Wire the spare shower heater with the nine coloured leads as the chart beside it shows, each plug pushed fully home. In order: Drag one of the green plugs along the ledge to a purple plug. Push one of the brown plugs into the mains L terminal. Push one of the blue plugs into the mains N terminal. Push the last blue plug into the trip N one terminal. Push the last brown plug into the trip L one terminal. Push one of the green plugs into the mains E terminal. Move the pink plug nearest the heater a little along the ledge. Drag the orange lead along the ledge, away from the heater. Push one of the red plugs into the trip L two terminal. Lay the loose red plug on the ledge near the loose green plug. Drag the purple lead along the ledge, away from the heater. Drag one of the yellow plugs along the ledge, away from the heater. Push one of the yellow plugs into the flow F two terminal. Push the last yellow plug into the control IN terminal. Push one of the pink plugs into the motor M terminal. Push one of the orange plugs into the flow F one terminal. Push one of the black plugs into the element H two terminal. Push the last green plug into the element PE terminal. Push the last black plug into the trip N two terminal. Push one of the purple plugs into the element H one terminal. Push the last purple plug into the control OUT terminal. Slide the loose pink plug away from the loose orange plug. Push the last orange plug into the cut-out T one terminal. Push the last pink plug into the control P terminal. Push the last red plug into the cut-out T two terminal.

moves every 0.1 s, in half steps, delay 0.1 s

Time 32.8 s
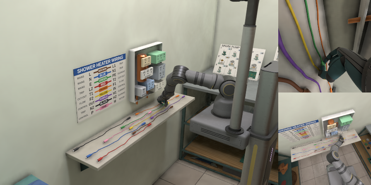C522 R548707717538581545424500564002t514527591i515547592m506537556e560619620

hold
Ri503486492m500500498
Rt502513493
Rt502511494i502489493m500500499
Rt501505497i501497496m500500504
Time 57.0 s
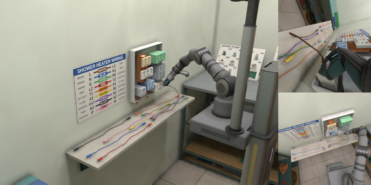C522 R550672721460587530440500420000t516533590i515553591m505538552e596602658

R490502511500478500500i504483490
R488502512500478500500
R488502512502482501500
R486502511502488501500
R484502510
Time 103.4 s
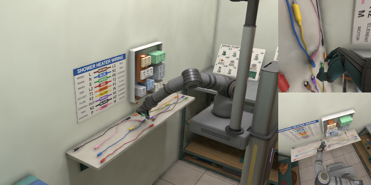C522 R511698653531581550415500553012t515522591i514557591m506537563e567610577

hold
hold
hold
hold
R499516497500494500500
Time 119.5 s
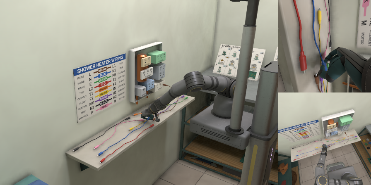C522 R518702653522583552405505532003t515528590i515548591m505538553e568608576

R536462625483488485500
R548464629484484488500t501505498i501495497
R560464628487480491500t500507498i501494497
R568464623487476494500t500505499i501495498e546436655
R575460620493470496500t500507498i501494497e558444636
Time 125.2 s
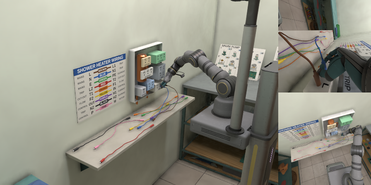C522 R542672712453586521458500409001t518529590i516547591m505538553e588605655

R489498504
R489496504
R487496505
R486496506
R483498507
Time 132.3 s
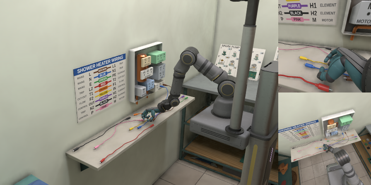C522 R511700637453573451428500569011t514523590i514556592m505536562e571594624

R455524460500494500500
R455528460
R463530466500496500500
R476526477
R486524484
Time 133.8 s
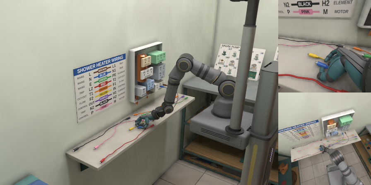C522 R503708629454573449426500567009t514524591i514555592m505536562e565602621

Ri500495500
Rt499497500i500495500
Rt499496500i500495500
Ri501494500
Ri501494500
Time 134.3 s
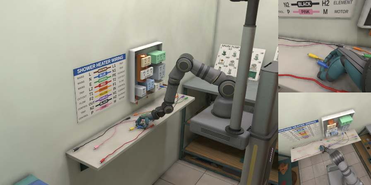C522 R503708629454573449426500567007t514523591i515550592m505536562e565602621

Ri501494499
Ri501494499
Ri501494498
Rt500501500i500498499
Rt501506498i501494496m500500499
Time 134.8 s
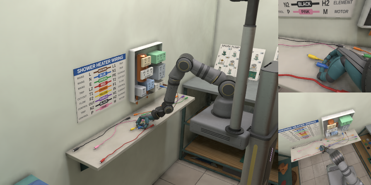C522 R503708629454573449426500567005t514522591i516544592m505536562e565602621

Rt501511496i502491494m500500497
Rt501514494i502488492
Rt501513494
Ri503487491m500500497
Rt501513494
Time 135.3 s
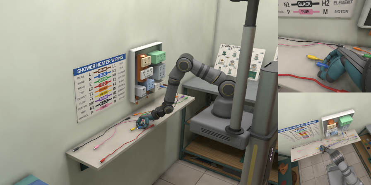C522 R503708629454573449426500567002t515526590i516544592m505537559e565602621

Rm500500497
hold
hold
Ri503486491m500500498
R501498503
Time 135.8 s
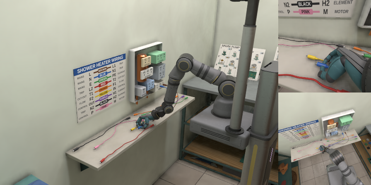C522 R503708629454573449426500567002t514526590i516544592m505537556e565602621

R501488503
R504474506m500500498
R510456521500506496500t502512495i503487492
R516442539499512493500t501508496i502491494m500501498
R527432563500520487500t501507497i502492495e545434500
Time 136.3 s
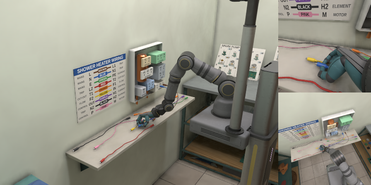C522 R504703631454574450427501569002t514526591i516544593m505537553e568597621

R534426579499526484500e553428502
R542424590498532481500
R548424597499538479500
R550424601499542479500t501509496i502490493
R550426601501544480500t501507497i502491495
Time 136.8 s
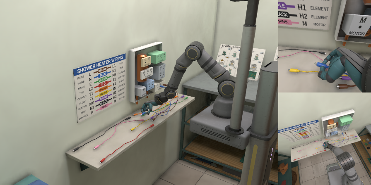C522 R512689648454579460444510583003t514526591i516544593m505538553e580583622

R553428600500546482500t501509496i502490494
R554430598501546485500t501510496i502489493
R554432594501548485500t502511495i503488492
R555434592500550487500t502512494i503487491
R555436587501550489500t502514493i503486490
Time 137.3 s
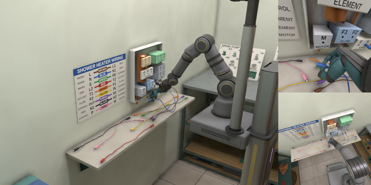C522 R522676668452584475474514596003t514526591i516544593m505538553e592574621

R555440587500550491500
R557442584501550494500
R557446584503550495500
R558450580504550497500t502512494i503487491
R557452579507550499500t502514493i503486490
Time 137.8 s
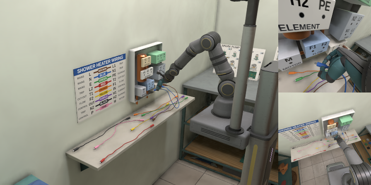C522 R533665685450586492508514599003t514526591i516544593m505538553e596571617

R558454576508550502500e492500476
R558458573510550503500e487504476
R558462569513548504500
R554468562515546505500
R547474554518542504500
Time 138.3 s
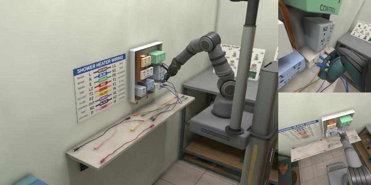C522 R544657699449585514540508591003t514526591i516544593m505538553e593572612

R538478550518536504500
R521486544516528504500t502512494i503487491
R507494539513522504500t502514493i503486490
R500498527510514503500t502510496i503489493
Rt502507497i502492495
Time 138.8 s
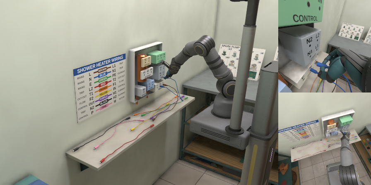C522 R549654708452581532557501582003t514526591i516544593m505538553e585577608

R499500506
Rt501507497
hold
hold
R497498505503502504500
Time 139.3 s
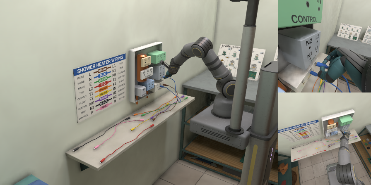C522 R549654709452581534558500582003t514526591i516544593m505538553e583578608

R496496509505504507500
R492496512506504510500
R491494513508504511500
R489496513
R490498511504502506500
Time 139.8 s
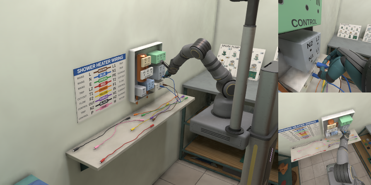C522 R547653711449577538559500580003t514526591i516544593m505538553e580580606

R488498510
R491500509
R489500508
R489500508
R490500506
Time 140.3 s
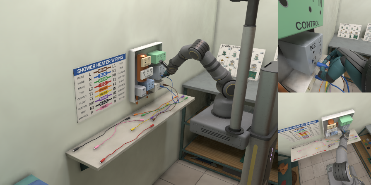C522 R545653712448576539560500580003t514526591i516544593m505538553e579581607

Rt502508496i502491494
Rt502509495i502490493
Rt502511495i502488492
Rt502512495i503487492
Rt502513494i502486491
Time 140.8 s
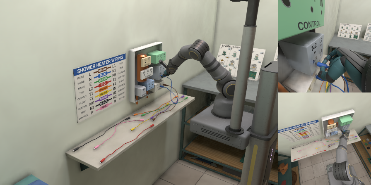C522 R545653712447576539560500580003t514526591i516544593m505538553e579581608

Ri503486490
Ri503486490
Rt503514493i503485490
R494500504500504500500t504519489i505481485
R491500505500510500500t504520489
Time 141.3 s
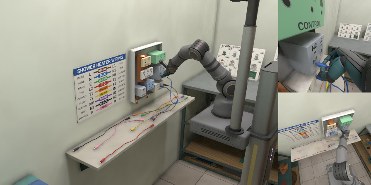C522 R545653712448576539560500580003t513526591i516544593m505538553e579581608

R488500505500514500500
R488500507500514500500
R487502509500512500500
R485502508500510500500
R485502508
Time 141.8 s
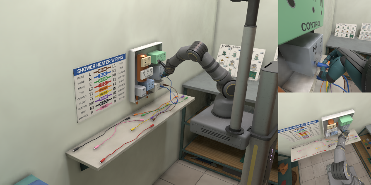C522 R544653713451576544567500574002t512526591i516544593m505538553e577584607

hold
hold
hold
R489500508
R493500505
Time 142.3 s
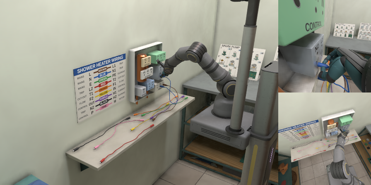C522 R543653713452576544568500573002t512526591i516544593m505538553e576584607

R493500505
R490500506
R489500508
R487500509
hold
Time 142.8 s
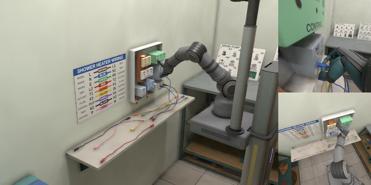C522 R543653713452576544568500573002t512526591i516544593m505538553e576584608

hold
hold
R495500506t506515492i504485489
R501500503t502505498i501494497
Rt500499500i500501500
R502500501t500498500
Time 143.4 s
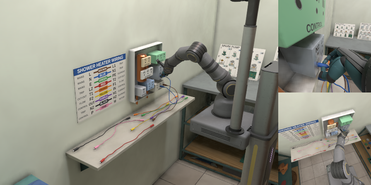C522 R543652713452575544568500573003t512526591i516545593m505538553e576584607

R504494500t500498500i500502500
R509486495t500497500i500502500
R513476491t500495500i499507500m500500501
R515470487t502496500i499508499m500499505
R512474490t502500500i499506499m500498506
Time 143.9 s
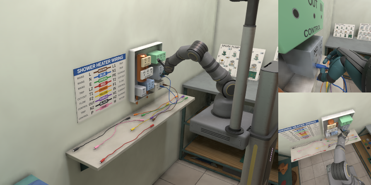C522 R544650712452576544568500574011t512521591i515552593m505537554e579582606

Rt503503500i500502499m500499506
Rt502505500m500500505
R502498501
Rm500500503
hold
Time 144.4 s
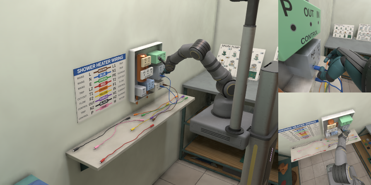C522 R545648711452576544568500573008t514525591i515554592m505536562e580580605

R501498498
R506488487496492500500
R511478474490484502500
R512474461486472502500
R511480452484464501500
R505492445483456498500
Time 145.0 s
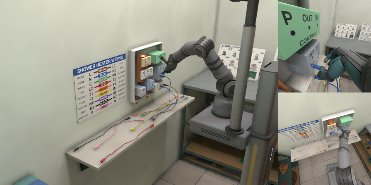C522 R547645707448577536561504579007t515525591i515554592m505536562e590573605

R500502442484452496500
R494516439487450496500
R491528437489448495500
R485542437495448493500
R482552437499448493500
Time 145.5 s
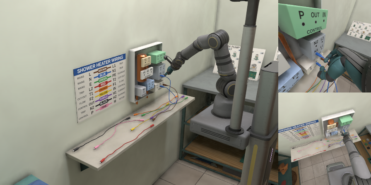C522 R546647694442581511533511594007t515525591i515554592m505536562e606567610

R477562442502448492500
R475568447504448491500
R473570455508448493500
R471574459509448495500
R471574463507448499500e454520535
